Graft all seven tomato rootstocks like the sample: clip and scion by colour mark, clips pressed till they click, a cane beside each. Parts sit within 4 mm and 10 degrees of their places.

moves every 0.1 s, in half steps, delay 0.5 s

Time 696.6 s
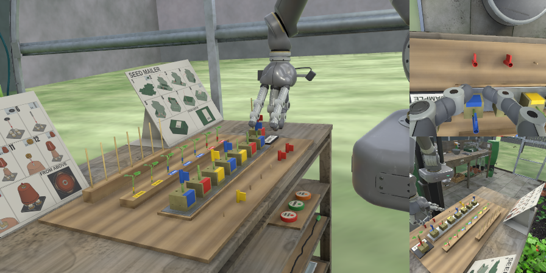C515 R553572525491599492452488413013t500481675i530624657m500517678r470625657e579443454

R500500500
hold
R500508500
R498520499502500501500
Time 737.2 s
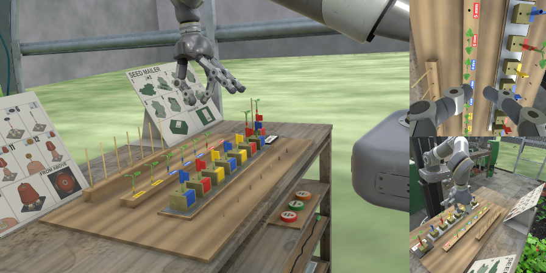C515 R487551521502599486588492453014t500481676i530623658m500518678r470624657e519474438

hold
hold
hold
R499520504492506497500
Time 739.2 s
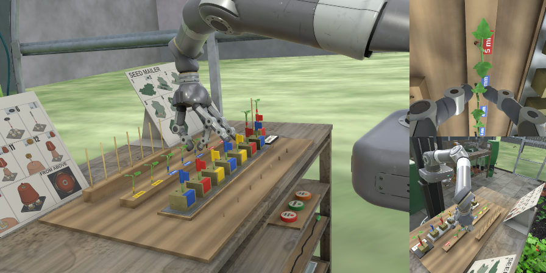C515 R488578520501598479586489450009t500483676i530623658m500516678r470624657e515488443

Rt500503498i500498501m500494497r500495504
Ri500495504r500493506
Rt500505498i500495504m500493497r500492506
R500500500i500497502r500492506
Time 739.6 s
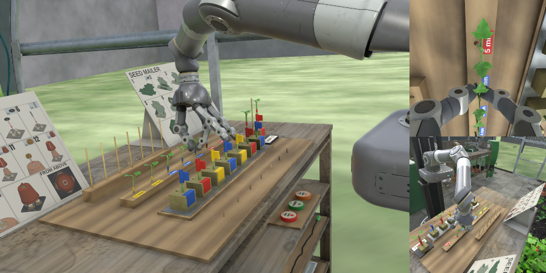C515 R488578520500598479586489450001t500488677i530623658m500512679r470624657e515488443

Ri500499500r500492506
Ri500501499r500493505
R500498500i500503498r500492505
R500494500
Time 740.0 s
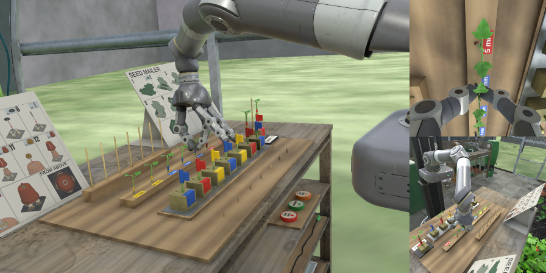C515 R488578520500598479586489450000t500488676i530615666m500511678r470617663e515488443

R500490500
R500488500
R500490500
hold
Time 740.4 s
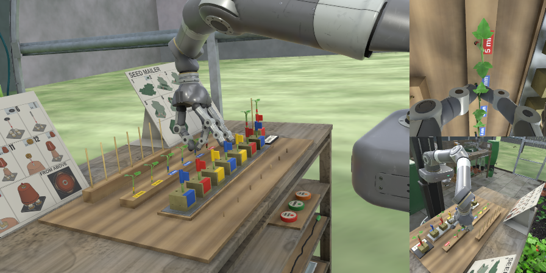C515 R487578520501598479586489450000t500488676i530610669m500511678r470609669e515488443

hold
hold
R500488500
R500470500
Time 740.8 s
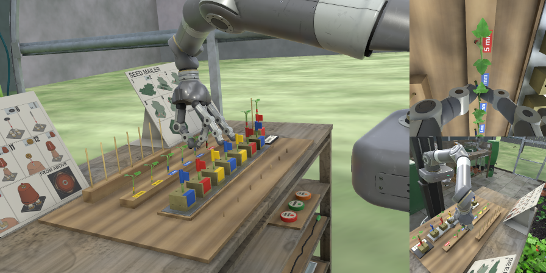C515 R487576520500598479586489450000t500488676i530614666m500511678r470606670e516487443

R500440500
R503416499501498498500
R509400501503498499500
R518398505503498499500
R546414514504498498500
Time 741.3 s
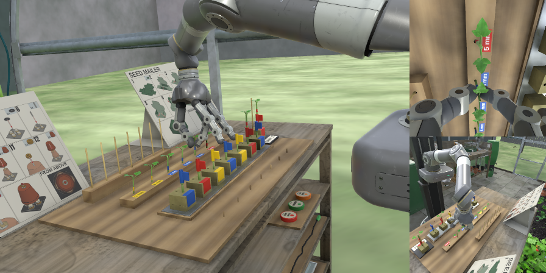C515 R487574521501598479586489450000t500488676i530614666m500511678r470606670e516485442

R573438524504498498500
R591472529503498499500e521470502
R600502530503496499500
R602522531504496498500
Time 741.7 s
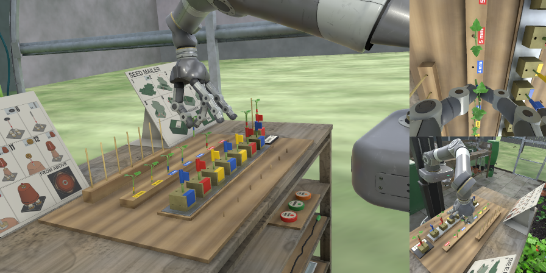C515 R489555521501598481586490450000t500488676i530614666m500511678r470606670e519475440

R600526530504498498500
R598528529504498498500
R589532528
R563532520503500499500
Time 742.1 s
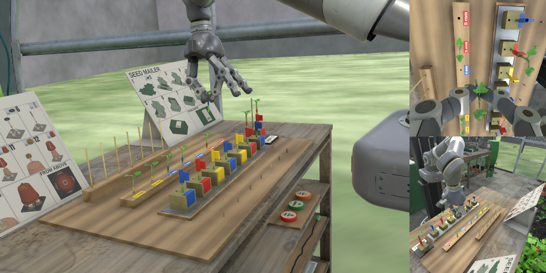C515 R506545526502599484587491451000t500488676i530614666m500511678r470606670e524467440

R538530511
R515518503
hold
hold
